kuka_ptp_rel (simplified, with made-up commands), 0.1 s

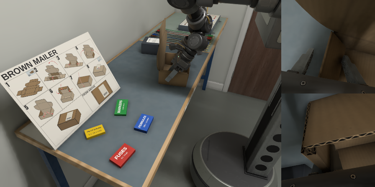R joints 90 0 -125 107 -63 -40 12, 504 -49 33, 51 4 -86, -8 100 -1, 9. L joints 95 1 -134 118 -74 -39 40, 488 157 51, 53 18 -83, 18 -98 -10, 64. Torso joints 813. Base. Camera 339 984 566, 27 -75 -60, -94 -33 -1

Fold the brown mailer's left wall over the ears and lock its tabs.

R: PTP_REL {A1 0.01, A2 -0.09, A3 0.00, A4 -0.02, A5 -0.08, A6 0.03, A7 0.10}
R: GRIP(7.0)
L: PTP_REL {A1 -0.31, A2 0.09, A3 -0.25, A4 -0.16, A5 0.06, A6 -0.30, A7 -0.18}
L: GRIP(44.4)
